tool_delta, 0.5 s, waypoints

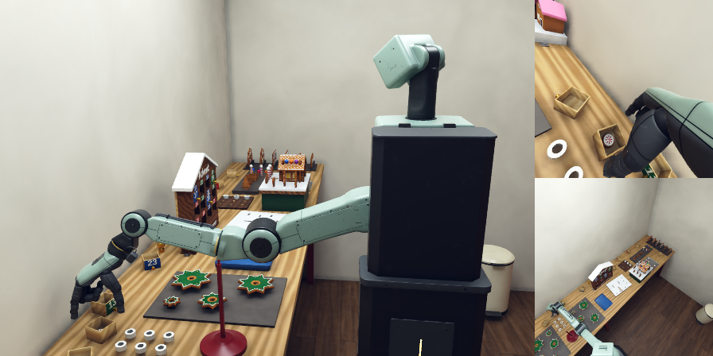R -477 683 1115, 1 100 -5, -98 0 -20, 68, tips 20 -2 149, 20 118 150, 8 52 90, -13 49 80. Base. Camera 1611, -1 28 96, 100 2 0

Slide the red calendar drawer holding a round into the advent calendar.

R489487494495524530483t500514500i500489500m500500499r500500500 B500500500
